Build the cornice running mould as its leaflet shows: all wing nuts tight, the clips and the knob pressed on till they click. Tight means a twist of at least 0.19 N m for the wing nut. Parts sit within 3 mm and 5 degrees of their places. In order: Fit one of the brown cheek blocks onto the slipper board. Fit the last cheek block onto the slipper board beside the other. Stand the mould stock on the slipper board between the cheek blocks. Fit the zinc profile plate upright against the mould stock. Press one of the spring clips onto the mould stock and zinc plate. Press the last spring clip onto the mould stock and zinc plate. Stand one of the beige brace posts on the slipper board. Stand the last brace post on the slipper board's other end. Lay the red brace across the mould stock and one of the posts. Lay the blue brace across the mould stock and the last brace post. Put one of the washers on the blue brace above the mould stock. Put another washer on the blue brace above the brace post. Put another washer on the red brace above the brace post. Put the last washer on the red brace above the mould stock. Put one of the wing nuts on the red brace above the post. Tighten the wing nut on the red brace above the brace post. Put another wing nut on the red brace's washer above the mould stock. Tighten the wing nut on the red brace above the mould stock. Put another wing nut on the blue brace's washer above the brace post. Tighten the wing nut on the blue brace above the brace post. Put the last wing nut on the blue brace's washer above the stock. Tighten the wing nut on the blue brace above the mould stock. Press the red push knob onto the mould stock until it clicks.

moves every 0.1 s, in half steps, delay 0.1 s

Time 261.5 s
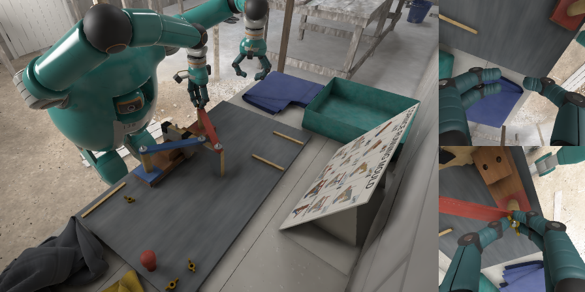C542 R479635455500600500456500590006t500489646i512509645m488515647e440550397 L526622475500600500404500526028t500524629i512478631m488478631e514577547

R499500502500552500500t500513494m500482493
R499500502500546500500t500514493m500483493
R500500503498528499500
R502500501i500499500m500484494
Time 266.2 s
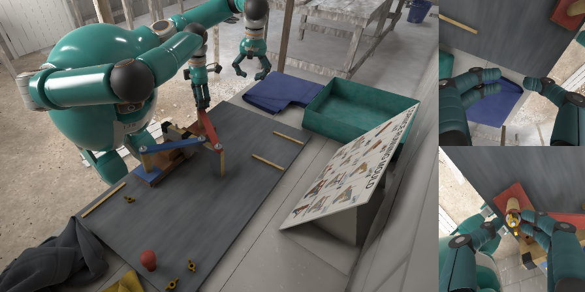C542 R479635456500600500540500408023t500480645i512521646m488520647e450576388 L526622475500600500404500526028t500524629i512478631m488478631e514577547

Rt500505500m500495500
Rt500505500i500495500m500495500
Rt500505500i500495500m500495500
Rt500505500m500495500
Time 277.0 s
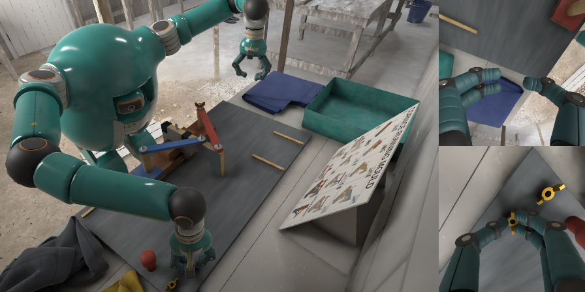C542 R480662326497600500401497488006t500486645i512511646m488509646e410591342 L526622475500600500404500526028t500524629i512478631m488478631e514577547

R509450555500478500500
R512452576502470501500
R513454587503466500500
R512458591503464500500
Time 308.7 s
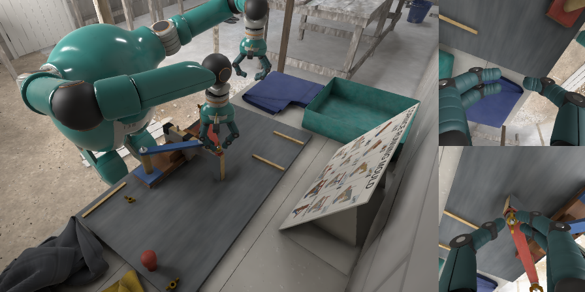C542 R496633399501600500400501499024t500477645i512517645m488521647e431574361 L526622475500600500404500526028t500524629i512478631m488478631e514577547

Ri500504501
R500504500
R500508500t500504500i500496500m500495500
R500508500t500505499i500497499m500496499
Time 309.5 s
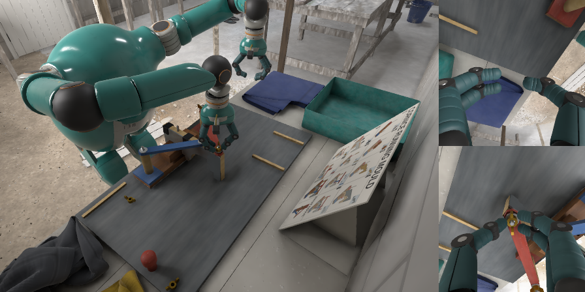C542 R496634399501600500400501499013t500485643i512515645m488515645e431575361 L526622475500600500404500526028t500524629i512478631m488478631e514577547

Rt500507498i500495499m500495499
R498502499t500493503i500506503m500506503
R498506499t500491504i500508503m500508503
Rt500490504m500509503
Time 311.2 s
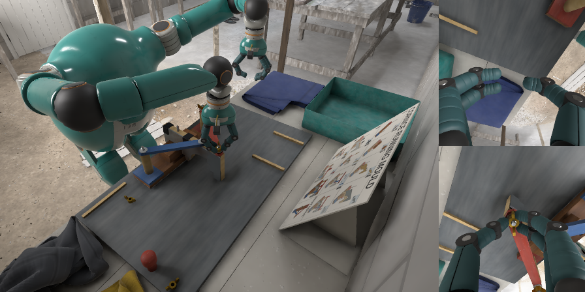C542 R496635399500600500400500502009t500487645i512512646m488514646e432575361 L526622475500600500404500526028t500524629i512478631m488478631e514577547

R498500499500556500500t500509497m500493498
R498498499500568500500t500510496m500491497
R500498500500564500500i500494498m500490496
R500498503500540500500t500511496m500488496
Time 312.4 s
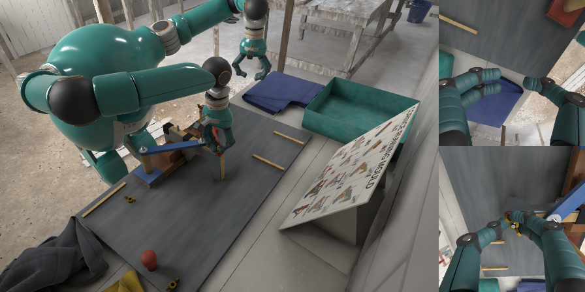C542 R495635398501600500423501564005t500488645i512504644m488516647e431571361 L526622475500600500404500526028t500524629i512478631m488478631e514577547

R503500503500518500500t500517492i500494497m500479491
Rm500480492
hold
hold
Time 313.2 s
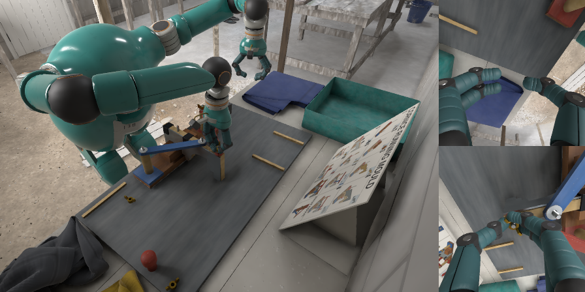C542 R495635398500600500440500580003t500488645i512501642m488517647e431571362 L526622475500600500404500526028t500524629i512478631m488478631e514577547

R503500503498520499500
hold
Rt500518492m500477491
hold
R503500503501498498500t500518491i500498499m500476490
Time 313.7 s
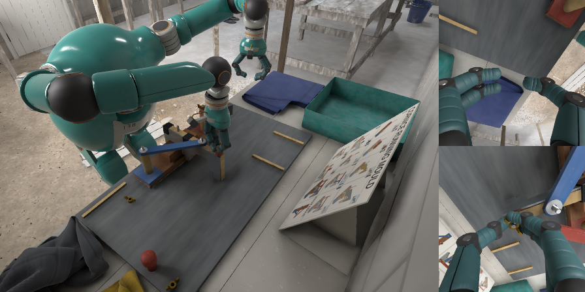C542 R495635398500600499446501584004t500488645i512501642m488518647e431570362 L526622475500600500404500526028t500524629i512478631m488478631e514577547

R505500504501458498500
R506500505500424500500t500513494m500482493
R506500505500442500500t500504499i500499500m500495499
Rt500499500i500499499m500503500
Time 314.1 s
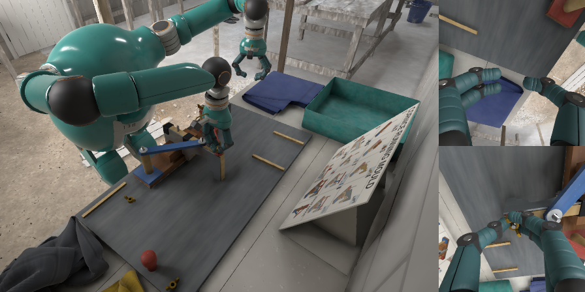C542 R495635398500600499420500560003t500489645i512503643m488515647e431572361 L525622475500600500404500526028t500524629i512478631m488478631e514577547

R503500505501494498500t500497500i500499499m500505500
Rt500497500i500500499m500506500
Rt500496499i500502499m500507500
Rt500491500i500514502m500507500
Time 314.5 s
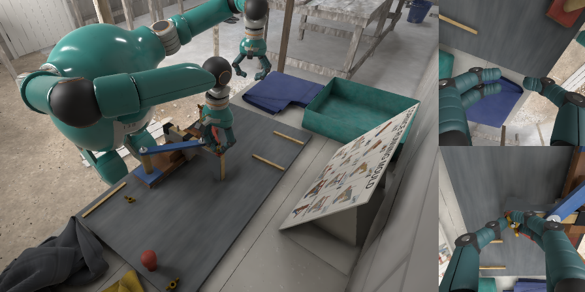C542 R496635399500600500417500557010t500485646i512505643m488520647e431572361 L526622475500600500404500526028t500524629i512478631m488478631e514577547

Rt500492500i500518503m500502500
Ri500520503
Rt500498500i500510502m500498500
Ri500502501
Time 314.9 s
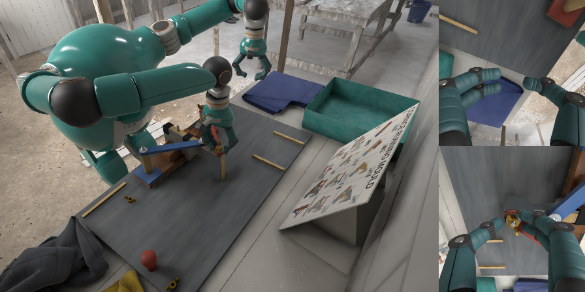C542 R496635399501600500417501556029t500477645i512523646m488523647e431572361 L526622475500600500404500526028t500524629i512478631m488478631e514577547

hold
hold
hold
R498480499i500499500e499486504
R496462492500494500500e492474504
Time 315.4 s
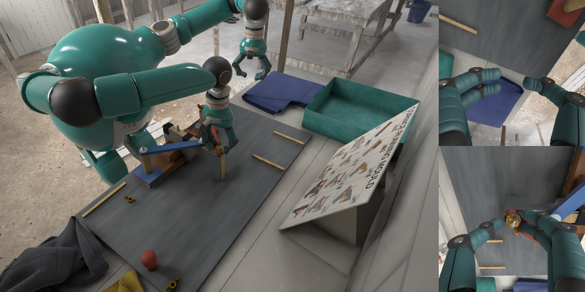C542 R496633399500600500417500556028t500477645i512523646m488522647e431571362 L526622475500600500404500526028t500524629i512478631m488478631e514577547

R490464468500472500500e479484488
R481480442500448500500
R475498424500434500500
R473512417500428500500
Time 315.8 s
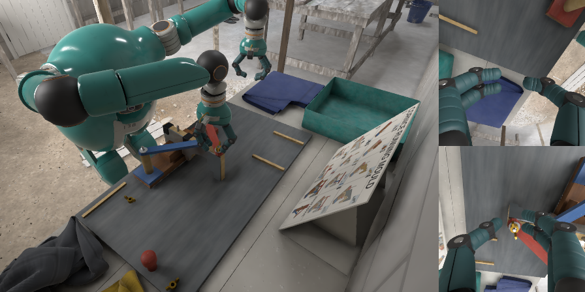C542 R492628388501600500403501525028t500477645i512522646m488522647e424571356 L526622475500600500404500526028t500524629i512478631m488478631e514577547

R471524416499426502500
R471526416500424500500
R473528414500424500500
R473528414500426500500
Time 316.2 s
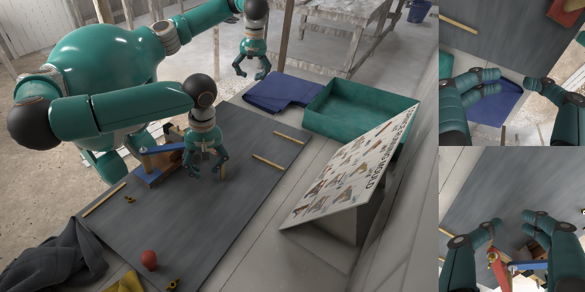C542 R485635366501600500407501463028t500477645i512522646m488522647e414577347 L526622475500600500404500526028t500524629i512478631m488478631e514577547

R471528416500426500500
R471526416500424500500e460518476
R471526416499424502500e466514482
R473528417500424500500e470516483
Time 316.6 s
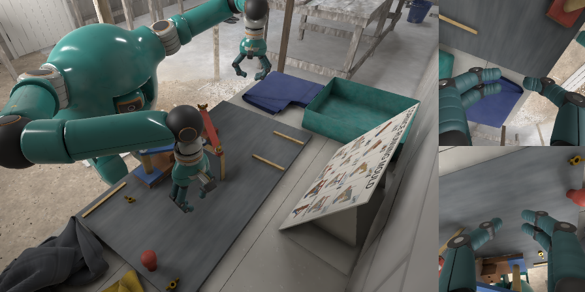C542 R480639350500600500436501423028t500477645i512522646m488522647e405581342 L526622475500600500404500526028t500524629i512478631m488478631e514577547

R473530417500424500500
R471526416500426500500
R471526416500426500500
R471526416500424500500
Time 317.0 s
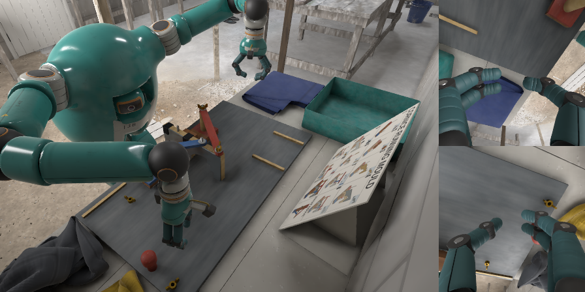C542 R474646332500600501487501401028t500477645i512522646m488522647e399586339 L526622475500600500404500526028t500524629i512478631m488478631e514577547

R473526420500428500500
R477528428500436500500
R484532450500456500500
R492534475498476499500
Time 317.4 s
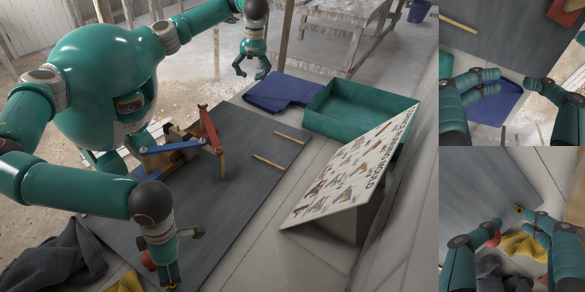C542 R469652317500600501532501405028t500477645i512522646m488522647e398590338 L526622475500600500404500526028t500524629i512478631m488478631e514577547

R496522492497490500500
hold
R502500501500500500500
hold
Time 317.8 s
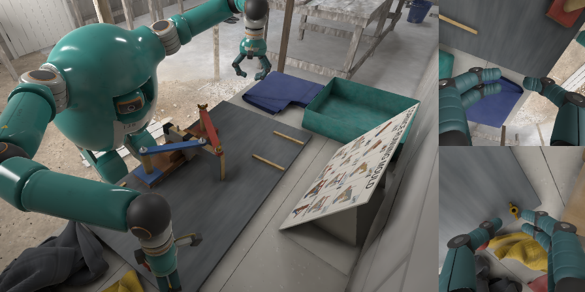C542 R468655316500600500536500407028t500477645i512522646m488522647e397592338 L526622475500600500404500526028t500524629i512478631m488478631e514577547

R500504500
R502514501497498497500
R503526503494496498500
R502534501496498499500
R503534500
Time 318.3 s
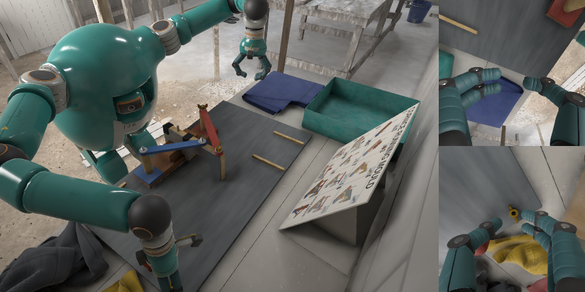C542 R469659316501600498538498407028t500477645i512522646m488522647e397593337 L526622475500600500404500526028t500524629i512478631m488478631e514577547

R501530498
R501522498
R500516500
R500512500
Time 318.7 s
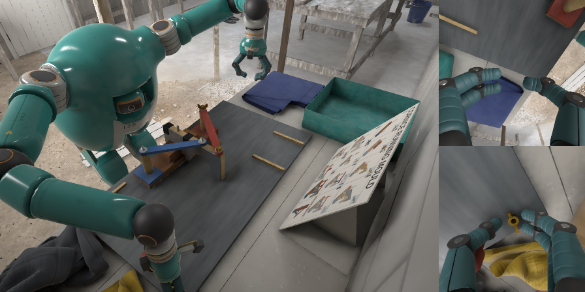C542 R469665316501600498537498407028t500477645i512522646m488522647e398596337 L526622475500600500404500526028t500524629i512478631m488478631e514577547

hold
R500508500
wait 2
R500504500t500499501
R500502500t500503501i500496500m500495500
Rt500504500
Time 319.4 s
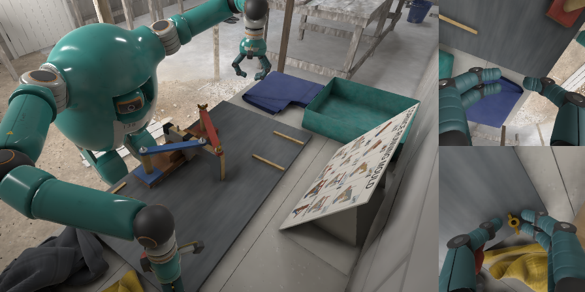C542 R469665316501600498538498407027t500477645i512522646m488522647e398596337 L526622475500600500404500526028t500524629i512478631m488478631e514577547

Rt500505500i500495500m500494500
Rt500506500i500495500m500494500
Ri500495500m500494500
Rt500506499i500495500m500494499
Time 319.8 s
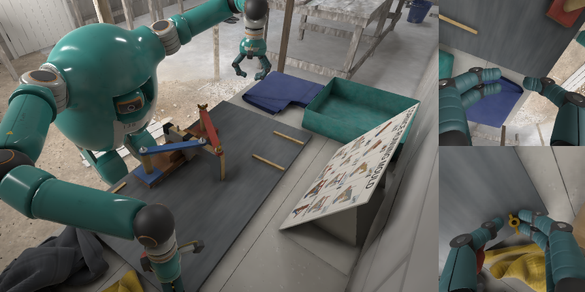C542 R469665316501600498538498407019t500480646i512516646m488516647e398596337 L526622475500600500404500526028t500524629i512478631m488478631e514577547

Rt500507499i500495500m500494499
Rt500507499i500495500m500494499
Ri500495500m500495500
Rt500501499i500495500m500501500
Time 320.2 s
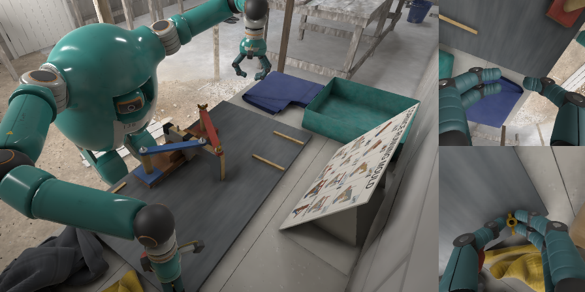C542 R469665316501600498538498407010t500484646i512511647m488510647e398596337 L526622475500600500404500526028t500524629i512478631m488478631e514577547

Ri500495500
Rt500505498i500499499m500497498
Rt500509497i500498498m500494498
Rt500512496i500496497m500492497
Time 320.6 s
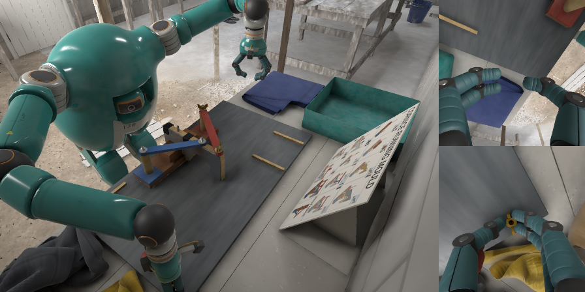C542 R469665316501600498538498407009t500483646i512508647m488510646e398596337 L526622475500600500404500526028t500524629i512478631m488478631e514577547

hold
Ri500495498
Rt500509497m500492497
hold
hold
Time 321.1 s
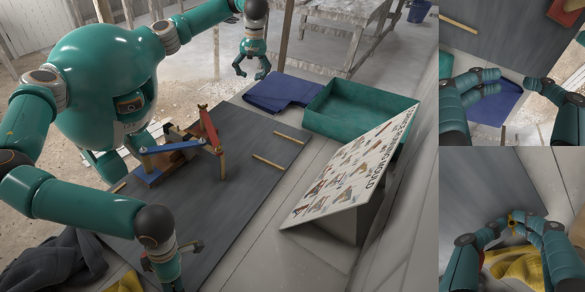C542 R469665316501600498538498407006t500485645i512508646m488510646e398596337 L526622475500600500404500526028t500524629i512478631m488478631e514577547

R498482499e497484500
R497460503498498499500
R495438522498488499500
R484430544499476502500
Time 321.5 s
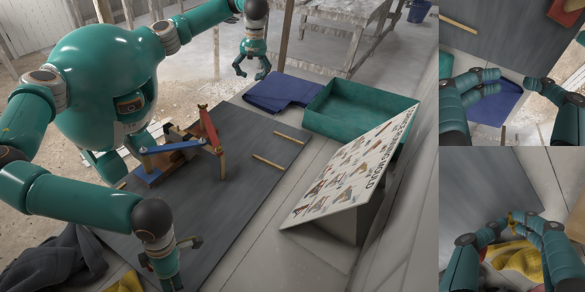C542 R468657318502600497541497409006t500486645i512508646m488510646e395591337 L526622475500600500404500526028t500524629i512478631m488478631e514577547

R477432564500464503500
R474440577502456501500
R470454585502450501500
R468464591502448501500
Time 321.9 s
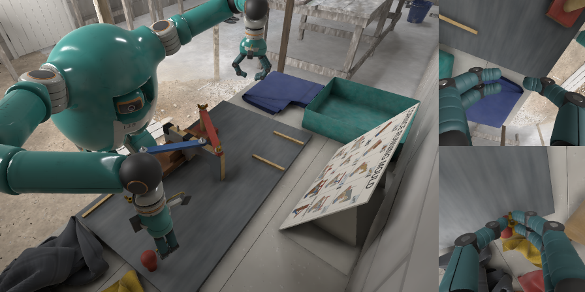C542 R463644334502600497568497426006t500486645i512508646m488510647e387585336 L526622475500600500404500526028t500524629i512478631m488478631e514577547

R467468595502446501500
R467468595503446503500e482478503
R467470595502446504500e492480504
R469470596502446504500e495480503
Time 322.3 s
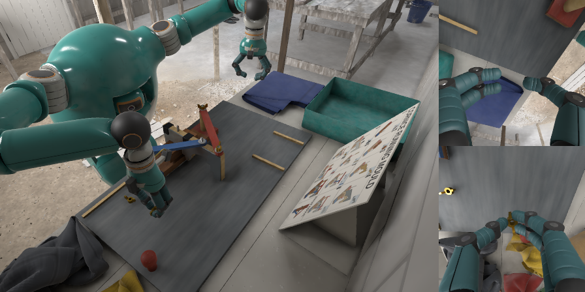C542 R455637355501600497591498460006t500486645i512508646m488510647e382580337 L526622475500600500404500526028t500524629i512478631m488478631e514577547

R469470596503446503500i500497499m500491497
R467470595503446503500
R467470595503448503500
R467470595503448503500
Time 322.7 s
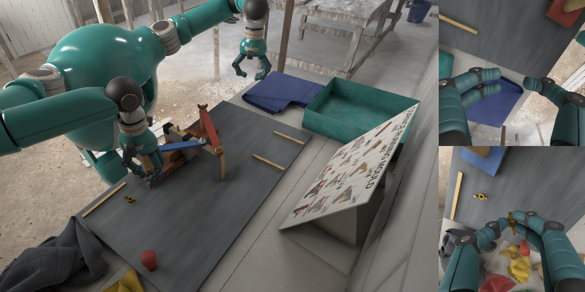C542 R448631376501600499600499499006t500486645i512508646m488510647e384577338 L526622475500600500404500526028t500524629i512478631m488478631e514577547

R471470591503450503500
R473476582503454503500e535482511
R480494561502466501500e528488508
R488508539502478501500t500508497m500490496e520496504
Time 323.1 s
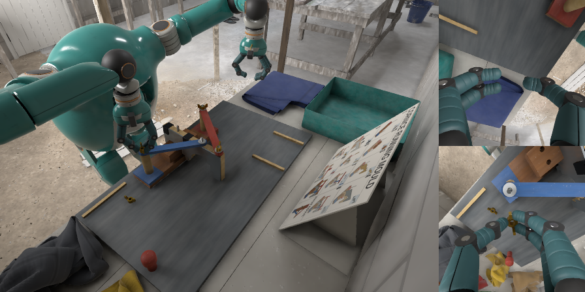C542 R442627393500600499595500532006t500486645i512508646m488510647e391573340 L526622475500600500404500526028t500524629i512478631m488478631e514577547

R495510519
R499504504502496501500
hold
hold
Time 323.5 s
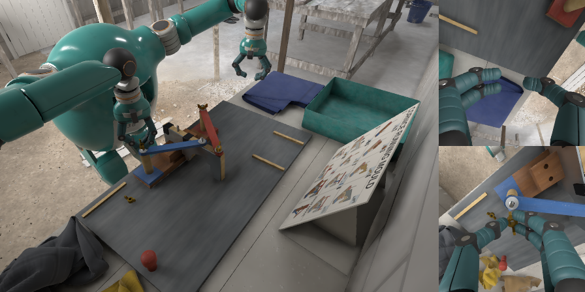C542 R441628396499600500593501537006t500486645i512508646m488510647e392574340 L526622475500600500404500526028t500524629i512478631m488478631e514577547

R495504509
R493508518
R493508520
R492508519
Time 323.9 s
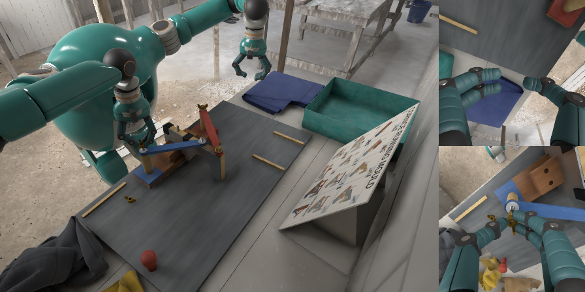C542 R440629399499600500593501537006t500486645i512508646m488510647e394574340 L526622475500600500404500526028t500524629i512478631m488478631e514577547

R495506512
R499506504
R500508500
R500510500
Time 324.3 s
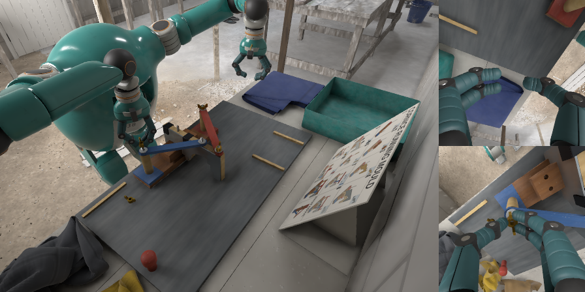C542 R439631400499600500593501537006t500486645i512508646m488510647e395574340 L526622475500600500404500526028t500524629i512478631m488478631e514577547

R500510500m500489495
R500510500
R500512500
R500510500
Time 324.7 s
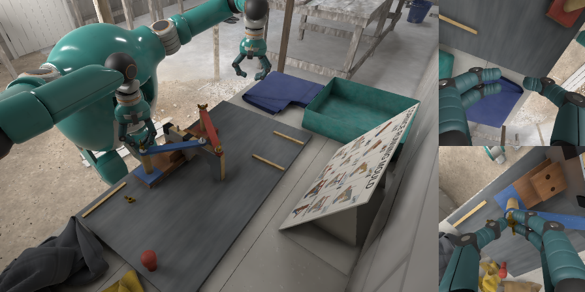C542 R439633400499600500593501537006t500486645i512508646m488510646e396576340 L526622475500600500404500526028t500524629i512478631m488478631e514577547

R500506500
hold
hold
R500502500500544500500t500510496i500496498m500489495e496490502
R500502500500586500500t500514494i500493497m500486494
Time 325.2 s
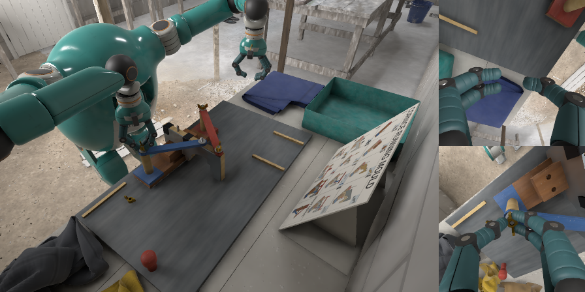C542 R439634400499600500594501533006t500485645i512508646m488509646e395575340 L526622475500600500404500526028t500524629i512478631m488478631e514577547

R500502500500600500500
R500502500500602500500e495486503
R500502500500602500500t500514494
R498502499499602502500
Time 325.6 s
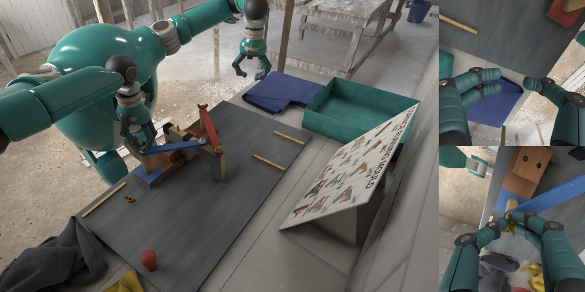C542 R440634400500600500592500460005t500486645i512507645m488509646e394572341 L526622475500600500404500526028t500524629i512478631m488478631e514577547

R498502499500602500500e493484505
R498502499500602500500
R498502499500600500500
R498502499500594500500t500511495i500495498m500489495e496488505
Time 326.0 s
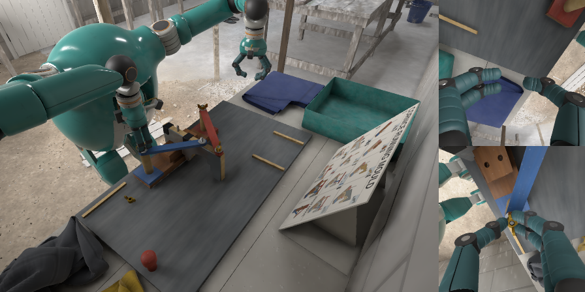C542 R440634400500600501538500407005t500486645i512507645m488509646e393570342 L526622475500600500404500526028t500524629i512478631m488478631e514577547

R498502499500560500500t500504499i500498500m500496499
Rt500499500i500501500m500501500
Rt500498500i500502500m500502500
Rt500497500i500504500m500503500
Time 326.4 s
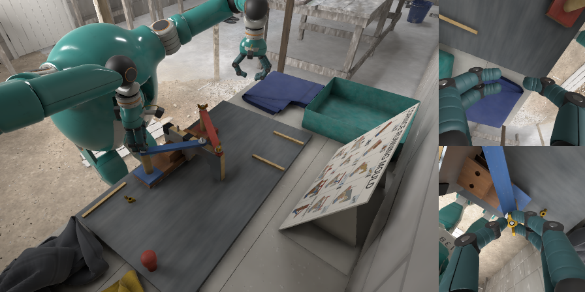C542 R440634400500600501503501400008t500484646i512508646m488510646e393568342 L526622475500600500404500526028t500524629i512478631m488478631e514577547

Rt500496500i500505500m500504500
Rt500487499i500517500m500515500
Rt500490499i500518500m500513500
Rt500494500i500512501
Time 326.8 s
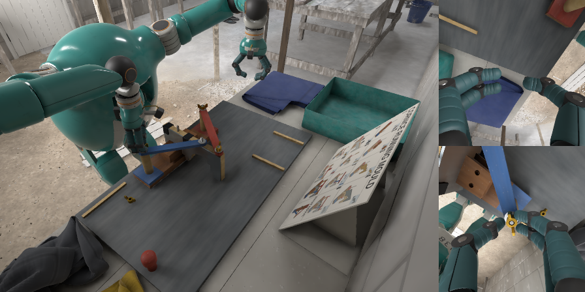C542 R439634400500600501503501400024t500476645i512517646m488518646e393568342 L526622475500600500404500526028t500524629i512478631m488478631e514577547

hold
hold
hold
hold
R518492491500496500500
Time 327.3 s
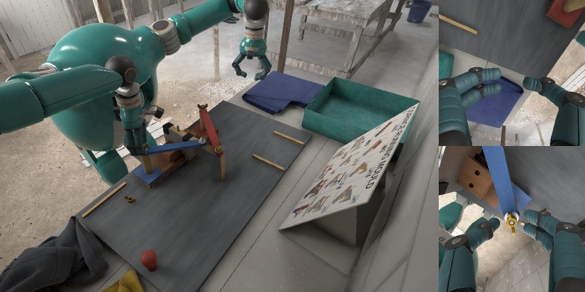C542 R440634400500600501503501400035t500473646i512526647m488525646e393568342 L526622475500600500404500526028t500524629i512478631m488478631e514577547

R531486482500494500500
R528492474500492500500
R516498466500492500500
R502500463500492500500
